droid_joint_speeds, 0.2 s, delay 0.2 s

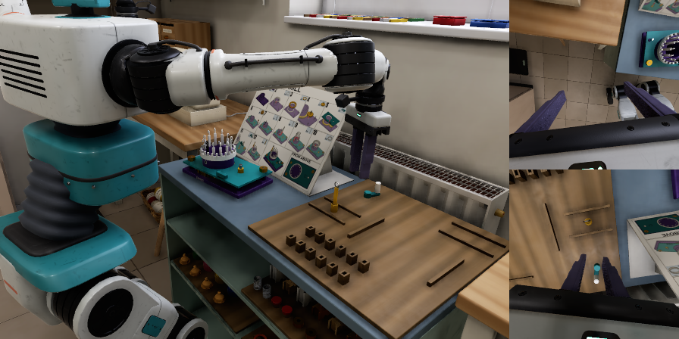R joints 99 53 -111 71 -80 79 -130, 537 -416 826, 0 0 -100, 57 82 0, 36. L joints -22 128 32 108 124 -83 34, 398 324 1007, 0 0 -100, 0 -100 0, 128. Torso joints 287. Base. Camera -358 -750 1236, 73 55 -41, 61 -79 1

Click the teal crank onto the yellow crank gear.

[-0.18, -0.25, 0.07, -0.56, 0.10, 0.02, -0.37, 0.72, 0.01, -0.01, 0.00, 0.01, 0.00, -0.01, 0.00, 0.00, -0.002, 0.000, 0.000, 0.00]
